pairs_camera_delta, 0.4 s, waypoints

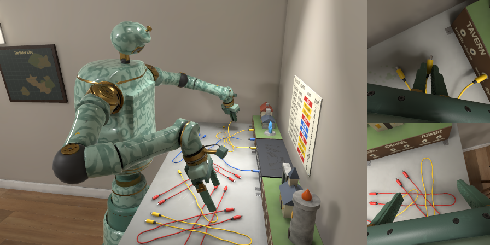R 90 214 736, 41 88 25, -21 36 -91, 110. L 329 -22 1593, 37 74 56, 61 26 -74, 11. Base. Camera 641, -5 -93 -36

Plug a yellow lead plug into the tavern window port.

R: position x=+0 y=+0 z=+0 | L: position x=+29 y=+2 z=-17 rotation rx=+1.7 ry=+30.9 rz=+12.1 grip=-11 | base forward=+0 left=+0 turn_left=+0.0
